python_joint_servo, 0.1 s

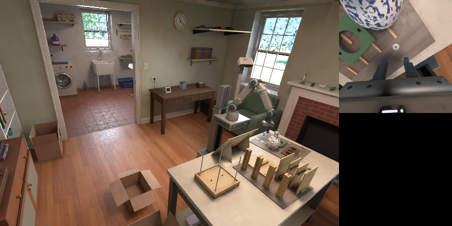R joints -13 21 -5 121 3 37 36, 473 59 127, 0 -1 -100, -49 -87 0, 38. Torso joints 495. Base. Camera 1416 -1686 1062, -79 46 -42, 48 88 5
arm.servo_j([-0.225, 0.374, -0.092, 2.116, 0.045, 0.650, 0.621])
arm.gripper.move(0.038)
torso.move(0.495)
base.move(0.000, 0.000, 0.000)

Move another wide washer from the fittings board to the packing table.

arm.servo_j([-0.214, 0.472, -0.080, 2.141, 0.060, 0.526, 0.605])
